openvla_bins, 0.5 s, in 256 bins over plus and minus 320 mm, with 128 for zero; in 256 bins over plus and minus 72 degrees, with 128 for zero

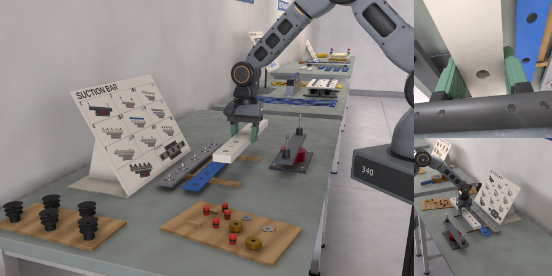R 112 -3 1174, 0 96 26, -94 -9 34, 48. Base. Camera 416, 0 -96 -27

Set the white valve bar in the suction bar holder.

157 101 142 128 128 128 103 128 128 128
